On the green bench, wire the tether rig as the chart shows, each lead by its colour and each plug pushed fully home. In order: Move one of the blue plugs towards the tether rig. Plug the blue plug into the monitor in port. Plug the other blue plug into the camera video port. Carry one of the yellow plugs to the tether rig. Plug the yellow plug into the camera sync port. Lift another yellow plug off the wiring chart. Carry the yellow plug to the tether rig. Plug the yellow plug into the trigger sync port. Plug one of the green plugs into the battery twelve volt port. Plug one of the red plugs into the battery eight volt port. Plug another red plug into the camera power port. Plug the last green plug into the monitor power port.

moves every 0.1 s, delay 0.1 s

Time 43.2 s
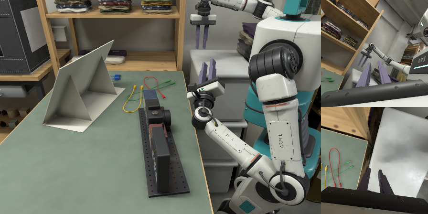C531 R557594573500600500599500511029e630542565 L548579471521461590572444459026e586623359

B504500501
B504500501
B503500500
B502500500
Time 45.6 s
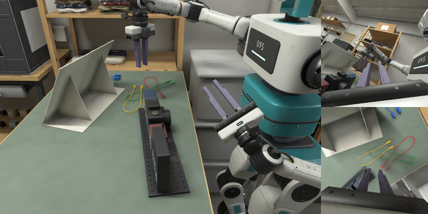C531 R478594497500600500567500575029e540542543 L540579416455461581581444518026e641623357

B500500569
B500500564
B500500558
L500500501 B500500551
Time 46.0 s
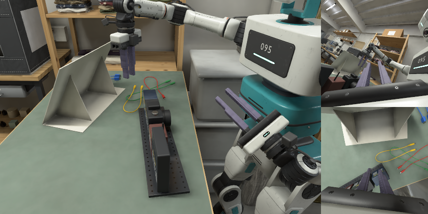C531 R468594467500600500550499587029e519542524 L546579401440461570575444534026e657623364

R500500501 B500500544
B500500536
B500500527
R500500501 B500500518
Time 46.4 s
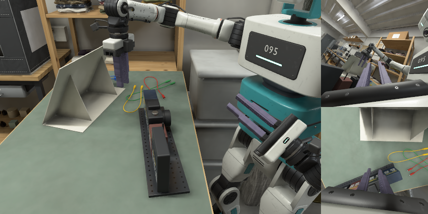C531 R465594449500600500538500592029e508542510 L551579392431461562570444543026e667623371

R500500502 L499500501 B500500509
hold
hold
hold
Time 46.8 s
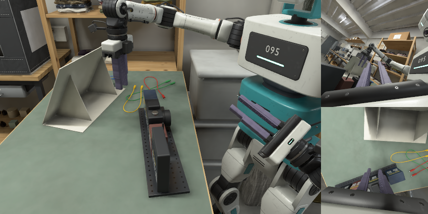C531 R465594446500600500536500593029e506542506 L552579391430461560569444545026e669623373

hold
R491491515497500500500
R481481530494500499500
R478479538492500499500
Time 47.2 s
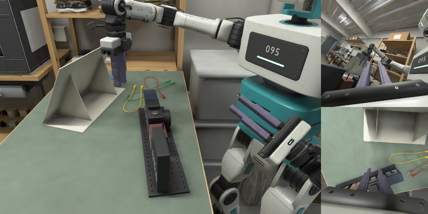C531 R462591450500600497536502593029e506542508 L552579391430461560570444545026e668623373

R478484538493500499500
R477488537493499500500
R476490538493499500500
R476490539493500499500
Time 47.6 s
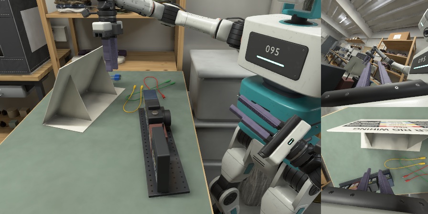C531 R452584466502599486535513593029e509542516 L552579391430461560570444545026e668623373

R476489539493500499500
R477488536494499500500
R479488534494499500500
R486492522
